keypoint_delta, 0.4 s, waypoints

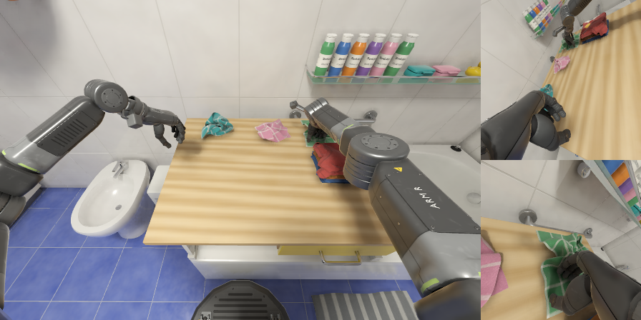R 332 533 629, 1 100 1, 69 -2 72, 40, tips 15 19 124, 21 75 125, 4 74 126, -13 75 121, -28 77 110. L -224 401 447, 0 100 0, -76 0 -65, 24, tips 15 -28 125, 21 -66 125, 4 -66 125, -12 -67 121, -28 -69 109. Base. Head 0 45. Camera 1374, 0 74 67, 100 0 0

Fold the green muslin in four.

R500506501496500495502501502t500500500i501500501m500500500r500500500l500499499 L500500500497500497503500503t500501500i500500501m500500500r500500500l500500500 B499500500 E501499
